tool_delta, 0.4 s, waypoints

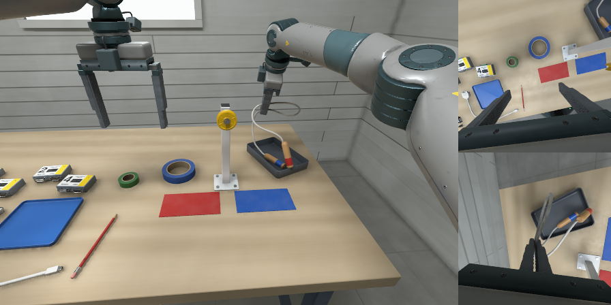R 123 280 731, -6 92 38, -13 37 -92, 5. L -222 209 468, 0 100 0, 100 0 -2, 128. Camera 468, 0 53 85, 100 0 0

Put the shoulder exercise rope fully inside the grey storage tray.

R518501550504500558495 L500500500
